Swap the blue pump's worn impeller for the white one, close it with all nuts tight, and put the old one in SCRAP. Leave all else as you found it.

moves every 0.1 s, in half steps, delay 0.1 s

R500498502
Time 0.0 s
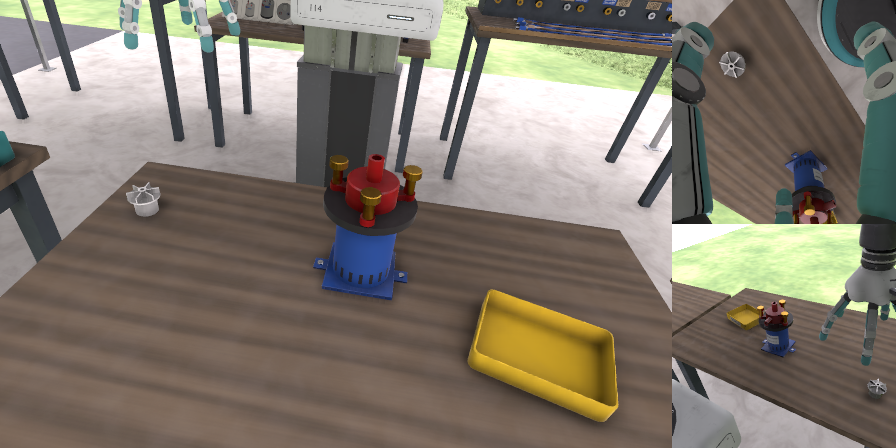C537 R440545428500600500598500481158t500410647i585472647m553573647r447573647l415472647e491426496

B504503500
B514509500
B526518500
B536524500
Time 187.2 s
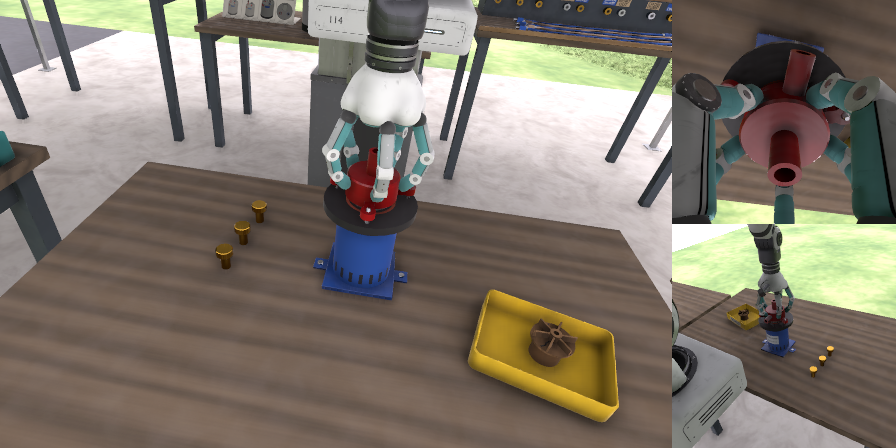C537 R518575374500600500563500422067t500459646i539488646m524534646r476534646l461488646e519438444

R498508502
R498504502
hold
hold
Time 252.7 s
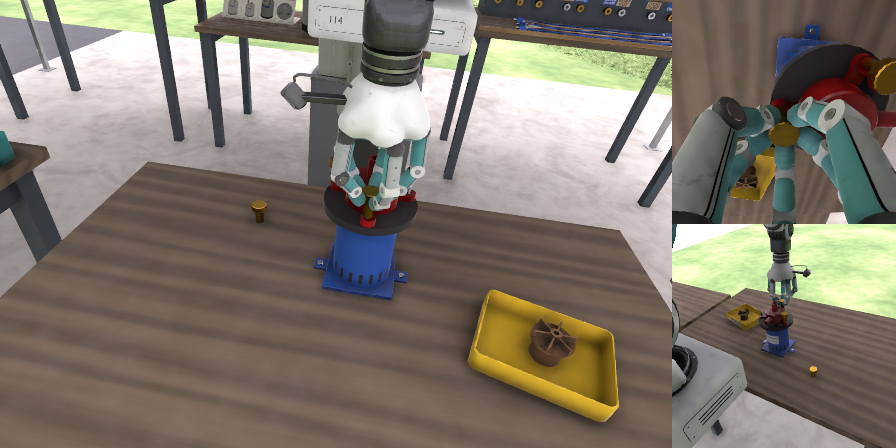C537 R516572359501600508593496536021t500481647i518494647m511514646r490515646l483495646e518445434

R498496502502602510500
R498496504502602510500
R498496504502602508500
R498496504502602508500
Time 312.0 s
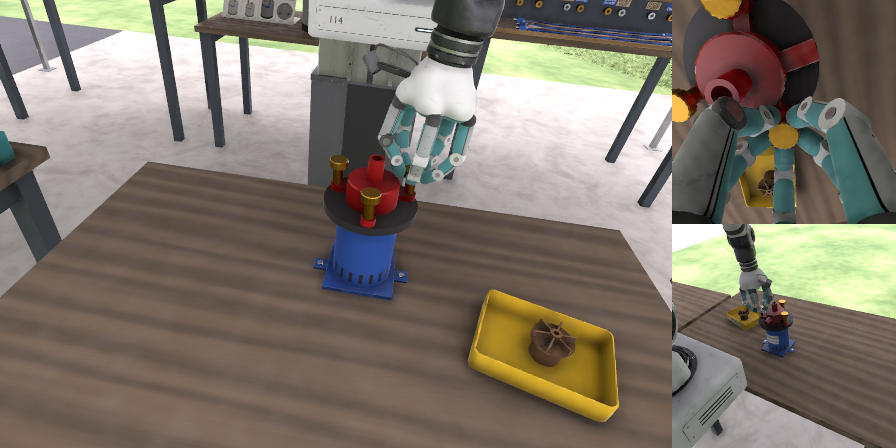C537 R532572376489599498599511500021t500482646i517494646m512514646r489515646l482495646e528436447

R500496502488604498500
R498498502488604498500
R498498500488606498500
R498496500486606499500i483507489r512484488l522505486
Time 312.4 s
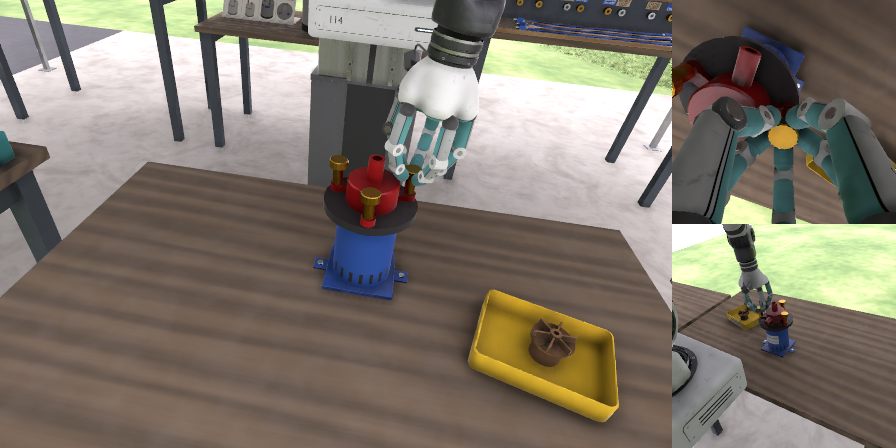C537 R532572376489599499562506422021t500482646i516494645m511514646r488515646l482495647e528436446

R498496500486606499500
R498498500486606499500
R498498502486606499500
R498496502486604499500
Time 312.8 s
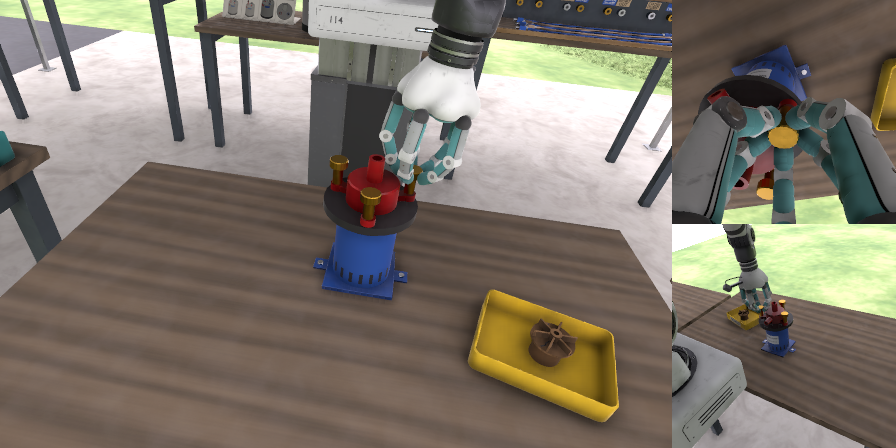C537 R533572376489599499487497401021t500482646i516494645m511515646r488516647l482495647e528436446

R498496500488604498500i484507491m486484489r513483487l523504486
R496496502488606498500
R496498502486606499500
R496498502486606499500
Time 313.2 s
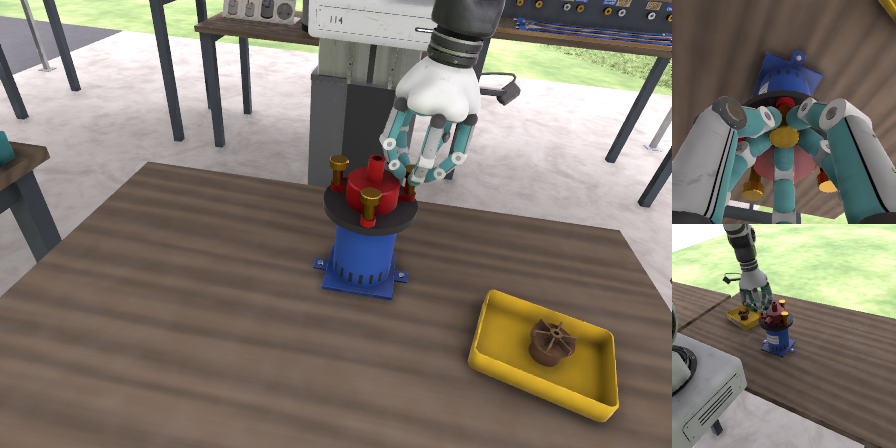C537 R533572376490599499427492433021t500483646i517495645m511515647r489516647l482495647e528436446

R496498502488606498500t500513493m485484487r513482486
R498498502488606500500
R498498502488604500500
R496498502488604498500
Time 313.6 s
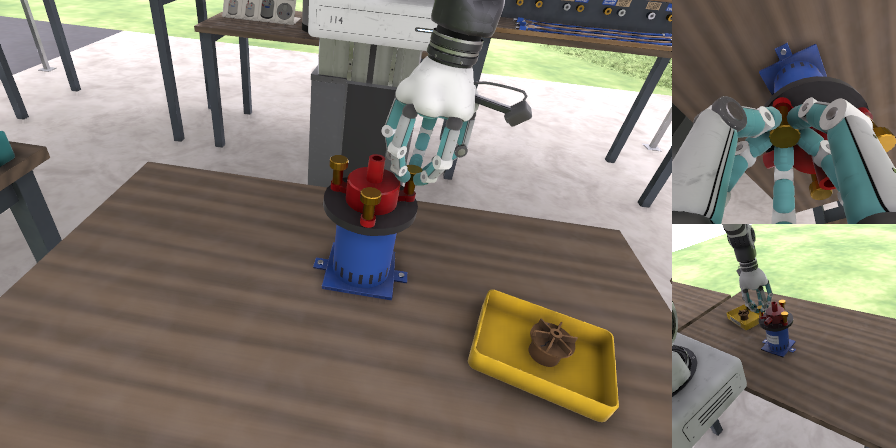C537 R533572376490599498402490516021t500483646i517495646m511515647r488516646l483495646e528436447

R496498502488606498500
R498498502488606500500
R498498504488606500500i481506489m484483486r513483487l521505487
R498498504492578500500
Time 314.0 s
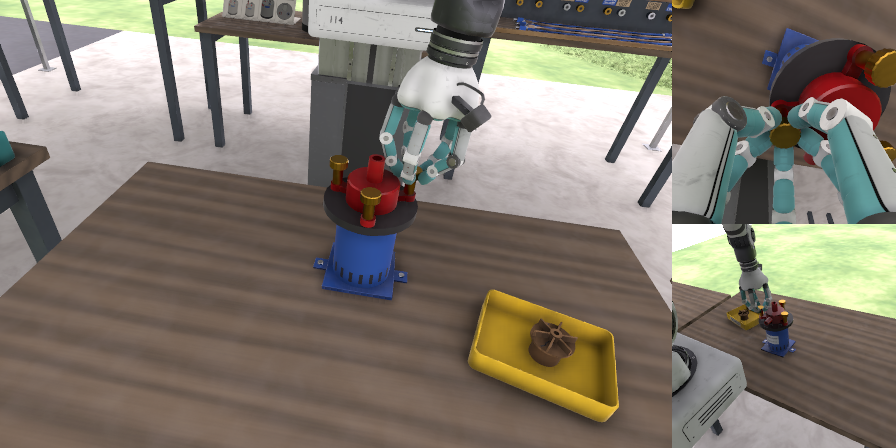C537 R533572376490599498435495576021t500483646i518495646m511515647r489515646l483495646e528436447

R498498504496534500500
Rt500511494i484505490m486485488r511486490l517504490
Rt500509496i487504492m488488490r509489492l514503492
Rt500508496i487504493m488488491r509490493l514503493
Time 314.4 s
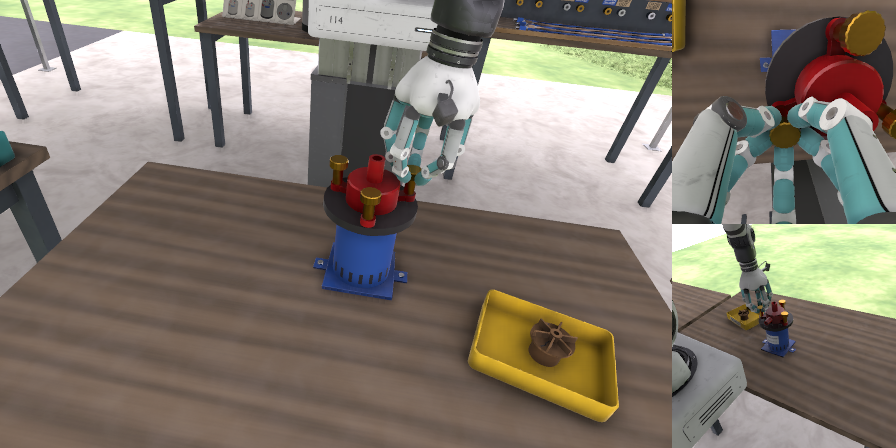C537 R533572376490599498456498590021t500482646i518494647m512515647r489515646l483494646e528436447

R498496502t500504498i493502497m494494496r504495497l507502497
R498494502t500501500i499500500m499500500r500499500l500501500
R498486502500494502500t500500499i500500499m500501500r500501500l499500500
R498476502502484502500t500500499i500500499
R498476502504456502500t500500499i501500499m500500499r500501499l500500499
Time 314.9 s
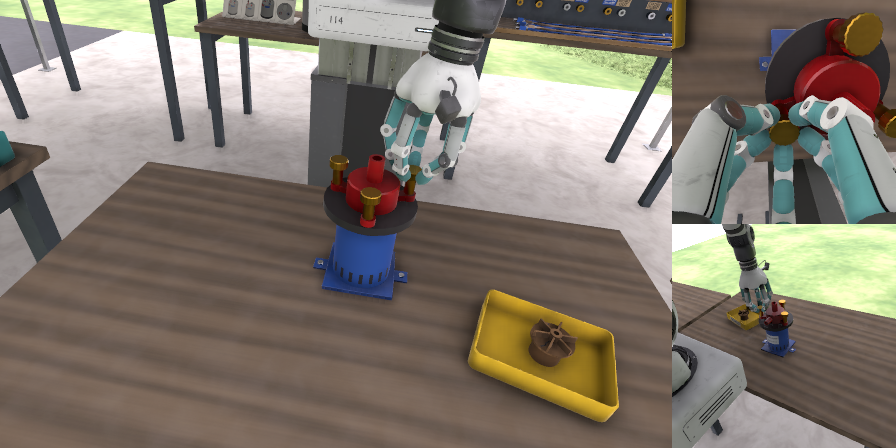C537 R533570376489599498451496587024t500480646i519494647m512517648r488516646l481494647e528435448

R498486502508422502500t500499499m501501499l499500499
R498496502512402504500t500496500i504499500m503504499r498503500l497499500
R498500502512398504500t500496501l496499501
R498500502512396502500m502502500r498502501l497499501
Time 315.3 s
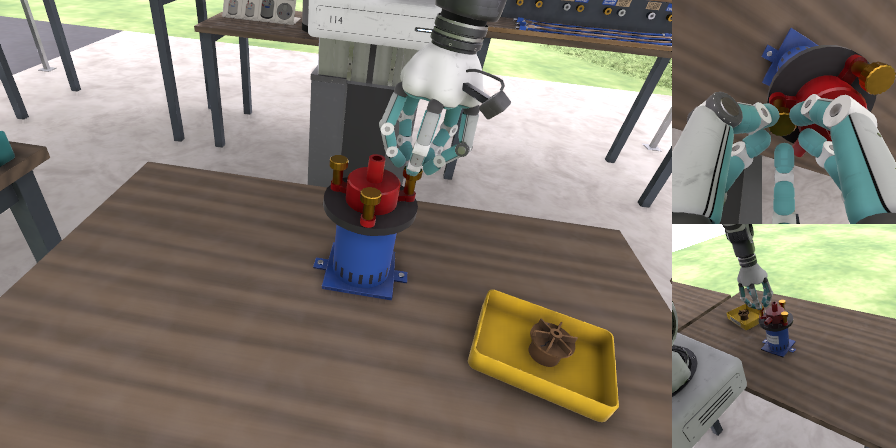C537 R532569376488599498408490537029t500478646i522493646m514519646r487518646l479494646e528434449

R498498502512396502500
R498498502512398502500
R498498502512398502500i500499500
R498498502512396502500
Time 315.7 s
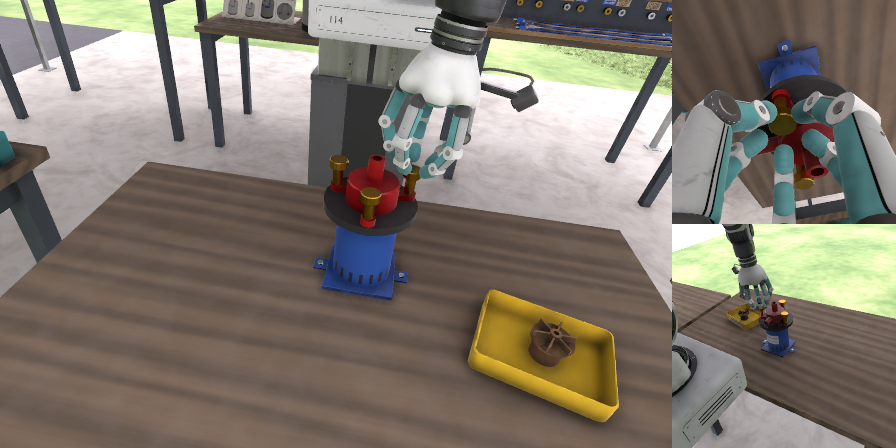C537 R532569376489599498405488470032t500476647i523493646m515520646r486519647l478493646e528434449

R498498502512396504500
R498498504512396504500
R500498504512396502500
R498498502512396502500
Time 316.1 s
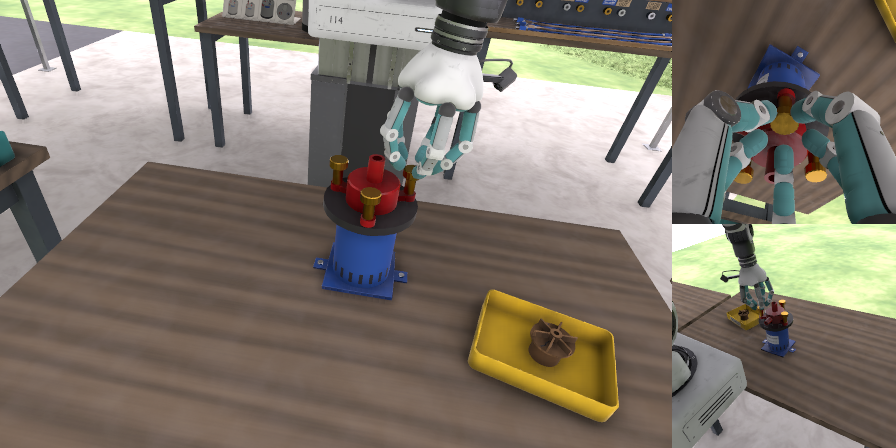C537 R532569376488599498455493411032t500476647i523492646m515519646r486519647l478493646e528434449

R498498502512396502500
R498498502512398504500
R498498502512398504500
R500498502512396502500
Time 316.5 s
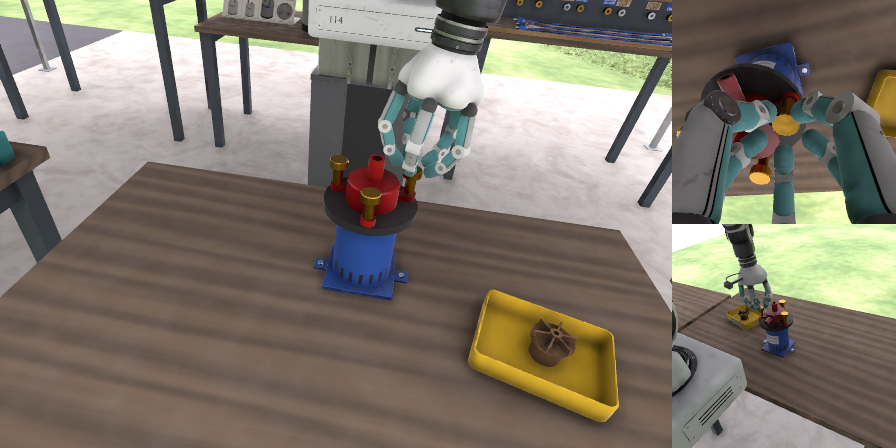C537 R532569376488599498540503408032t500476647i523492646m515519646r486519647l478493646e528434449

R498498502512396502500
R498498502512396504500
R498498502512396504500
R498498502512396502500
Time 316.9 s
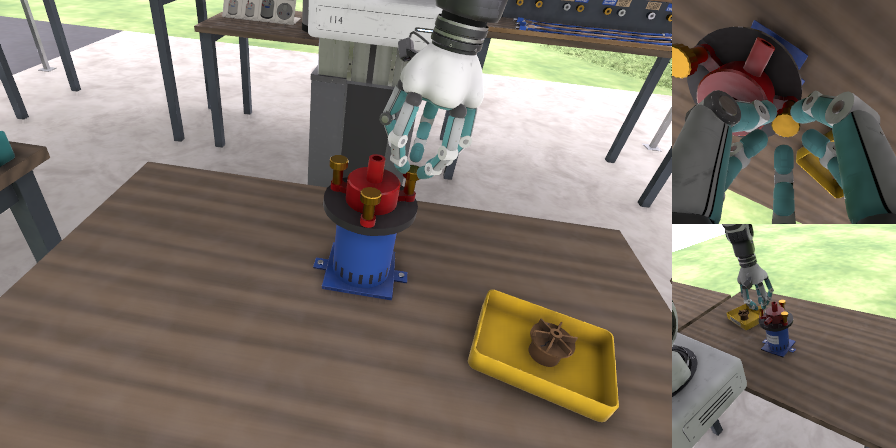C537 R532569376488599498593511464032t500476647i523492646m515519646r486519647l478493646e528434449

R498498502512398502500
R498498504512398502500
R498498504512396502500
R498498502512396504500
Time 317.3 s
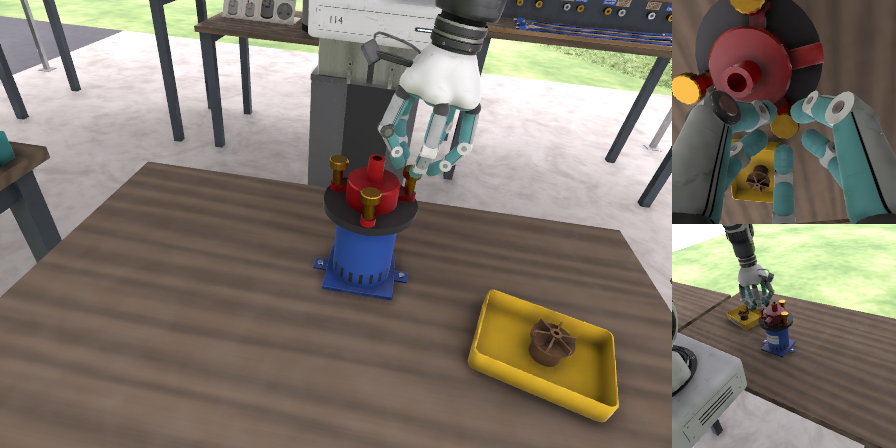C537 R532569376488599498594512531032t500476647i523492646m515519646r486519647l478493646e528434449

R498498502512396504500
R500502502510406502500
R498510502506436500500
R498518502504464500500
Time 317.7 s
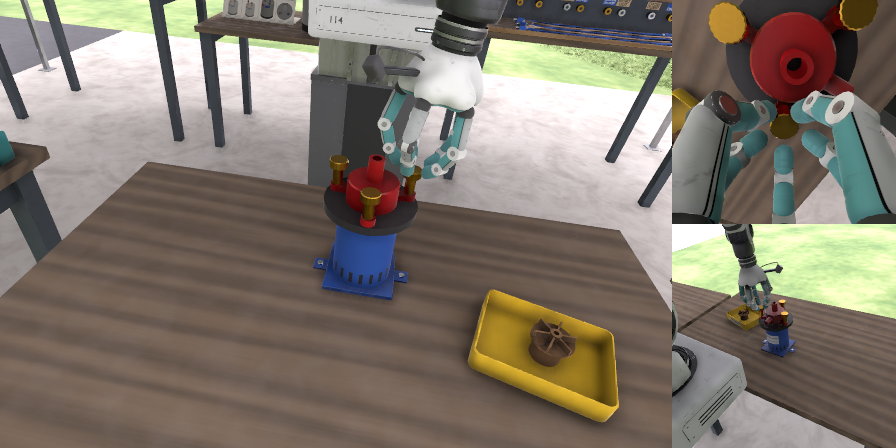C537 R532570376488599497547508588032t500476647i523492646m515519646r486519647l478493646e528435448

R498514502
R498508502
hold
R498500504500500500500
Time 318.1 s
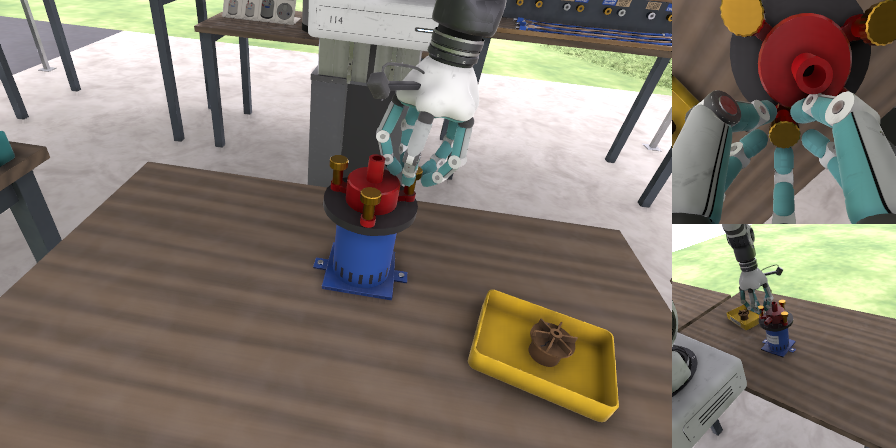C537 R532572376488599498541507591032t500476647i523492646m515519646r486519647l478493646e528436447

hold
hold
R500498502500502500500t500503500i499501500m498499500r502498500l502500500
Rt500505500i496502500m497496500r503496500l505501500
R498498502498504500500t500505500
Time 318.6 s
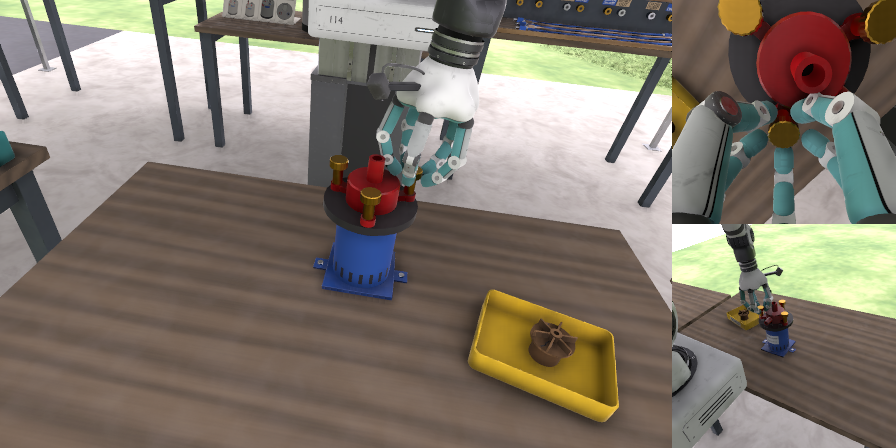C537 R533572376488599498541507591030t500478647i522493646m514519647r487518647l479493647e528436447

R498498502498506500500t500505500i496501500m497496500r503496500l505502500
R498498502498512500500t500500499i500499500m497496500r500499500l501500500
R498498502498526500500t500504498i496501498m497497498r503496498l504501498
R498498502494558498500t500509495i488504493m493490493r507489493l512503493
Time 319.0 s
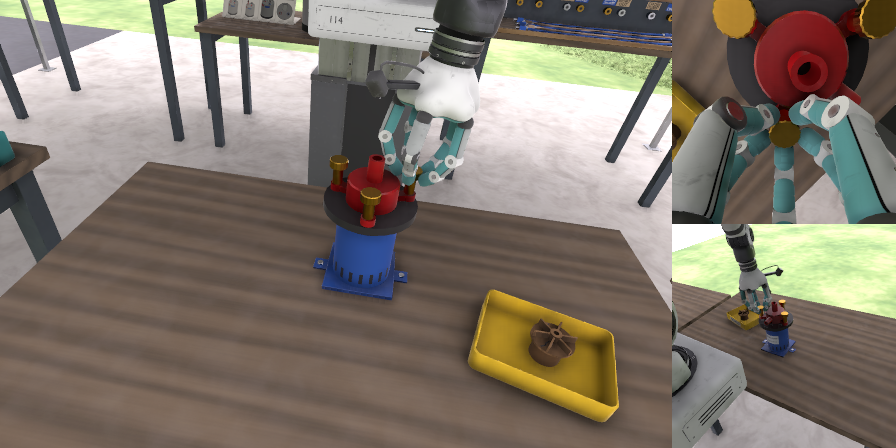C537 R533572376488599498551508585024t500480647i520493647m512516647r488516647l481494647e528436447

R498498502488588496500t500515492i481507489m489485488r512483488l520506488
R498498502486602497500t500516491i480507488m487484487r512482487l521506487
R498496502488604498500i481507489m488485489
R498496502488604498500r511483488
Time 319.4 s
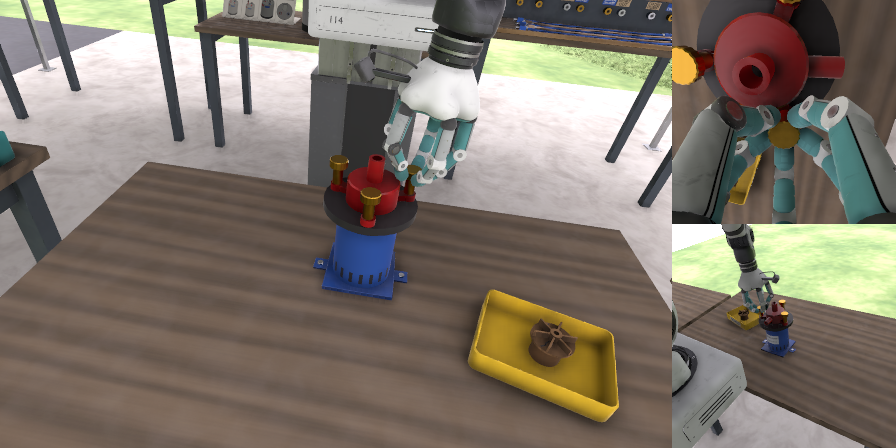C537 R532573376488599498595512530021t500481646i518494645m511514645r489515646l483494646e528436447

R498496502488606498500
R498496502486606497500
R498496502486604497500
R498496502486604499500
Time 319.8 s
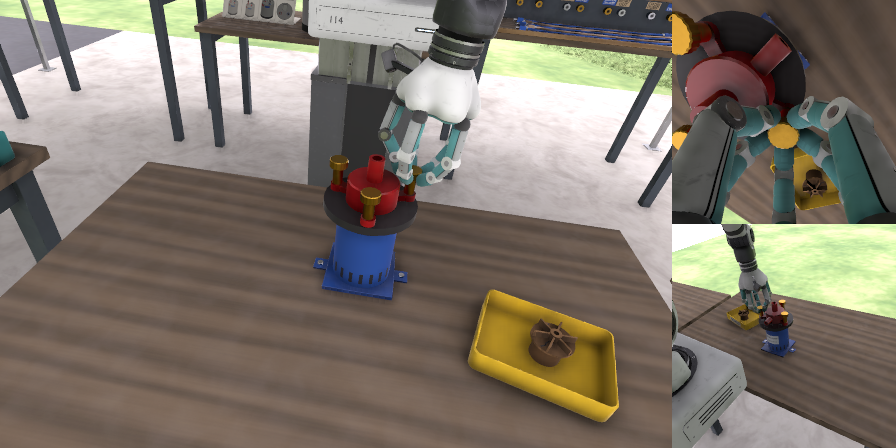C537 R532573376488599498588509453021t500481646i517494645m511515645r489515646l482494647e528436446

R498496502488606498500i483506491l521506487
R498496502486606499500
R498496502486606499500
R498496502486604499500
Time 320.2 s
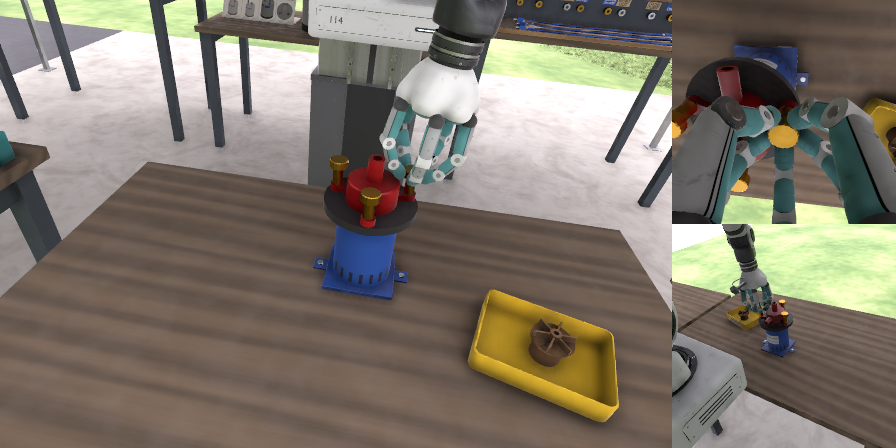C537 R532573376488599499527502404021t500482646i517495645m510515646r489515646l482494647e528436446

R498496502486604499500i484505491r511481487l522506486
R498496502486606499500
R498496502486606499500
R498496502486604499500
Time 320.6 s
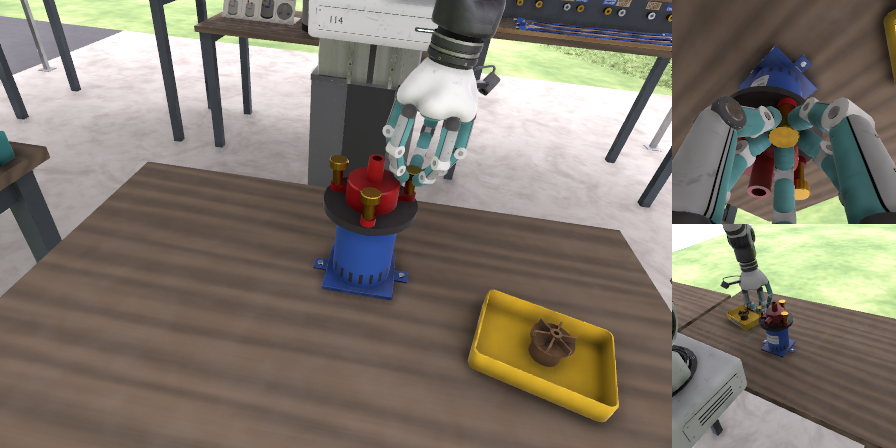C537 R532573376489599499450493413021t500482646i517496645m510515646r489516647l483494647e528436446

R498496502486604501500t500514493i483503491m489483488r512480486
R498496502486606501500
R498496502486606499500
R498496502486604499500
